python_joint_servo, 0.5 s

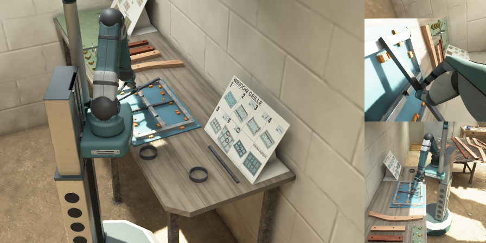R joints -82 31 132 -30 -48, 143 492 75, 49 26 -84, -47 88 0, 0, tips 16 36 124, 16 58 126, 6 44 68. Torso joints 688. Base. Camera 328 -1596 1431, 2 80 -60, 100 -2 0
arm.servo_j([-1.432, 0.538, 2.299, -0.532, -0.832])
arm.gripper.move(0.000)
arm.move_thumb(0.016, 0.036, 0.124)
arm.move_index(0.016, 0.058, 0.126)
arm.move_middle(0.006, 0.044, 0.068)
torso.move(0.688)
base.move(0.000, 0.000, 0.000)

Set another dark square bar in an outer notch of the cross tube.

arm.servo_j([-1.421, 0.626, 2.270, -0.592, -0.834])
arm.move_thumb(0.017, 0.046, 0.121)
arm.move_index(0.017, 0.049, 0.123)
arm.move_middle(0.006, 0.043, 0.068)
